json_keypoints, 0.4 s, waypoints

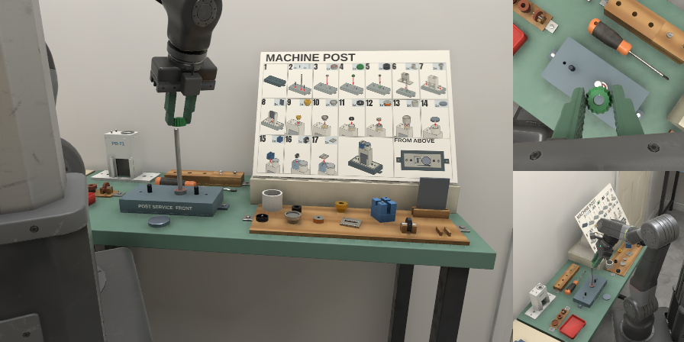R 250 -251 197, 46 7 -88, 14 -99 0, 26. Camera -490 -96 303, 88 -39 -28, -40 -91 -1
{"arm": {"points": [194.0, -258.6, 303.2, 246.3, -228.0, 197.1, 252.9, -273.6, 197.1]}}

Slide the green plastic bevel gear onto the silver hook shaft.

{"arm": {"points": [209.9, -256.1, 295.0, 263.0, -230.5, 189.0, 268.1, -266.3, 189.1]}}
